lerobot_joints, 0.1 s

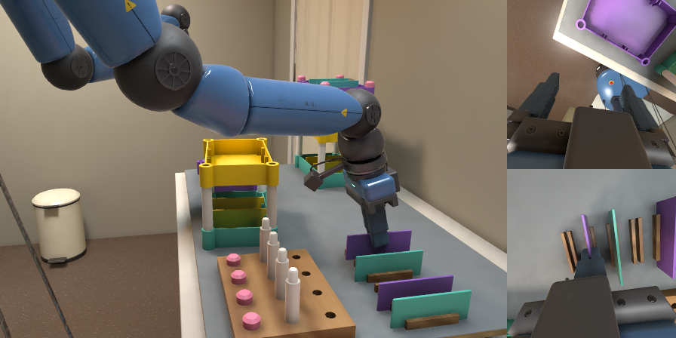R joints -4 26 57 -5 -68 22, 634 -196 69, 25 -7 -97, -29 -96 0, 3. L joints 26 18 97 0 -115 -26, 488 412 217, 0 0 -100, 0 -100 0, 94. Torso joints 831. Base. Camera 138 -688 394, 44 85 -29, 89 -46 0
{"right_j1.pos": -4.1, "right_j2.pos": 25.7, "right_j3.pos": 56.7, "right_j4.pos": -5.4, "right_j5.pos": -68.5, "right_j6.pos": 22.3, "right_grip.pos": 3, "left_j1.pos": 25.8, "left_j2.pos": 18.2, "left_j3.pos": 96.5, "left_j4.pos": 0.0, "left_j5.pos": -114.7, "left_j6.pos": -25.8, "left_grip.pos": 100, "t1.pos": 830.5, "forward.pos": 0.0, "left.pos": 0.0, "turn_left.pos": 0.0}

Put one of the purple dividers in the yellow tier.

{"right_j1.pos": -4.7, "right_j2.pos": 23.9, "right_j3.pos": 67.6, "right_j4.pos": -5.3, "right_j5.pos": -77.7, "right_j6.pos": 22.0, "right_grip.pos": 0, "left_j1.pos": 25.8, "left_j2.pos": 18.1, "left_j3.pos": 96.5, "left_j4.pos": 0.0, "left_j5.pos": -114.7, "left_j6.pos": -25.8, "left_grip.pos": 100, "t1.pos": 830.5, "forward.pos": 0.0, "left.pos": 0.0, "turn_left.pos": 0.0}
